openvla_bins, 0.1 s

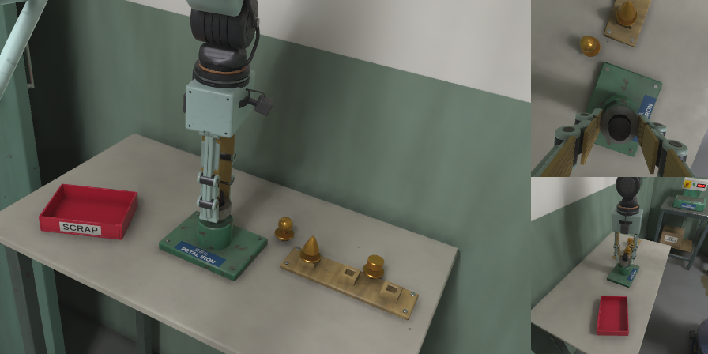R -91 42 1060, -9 85 52, -27 48 -83, 55. Camera 713, 8 -85 -53

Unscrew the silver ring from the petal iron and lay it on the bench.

128 128 128 131 101 111 66
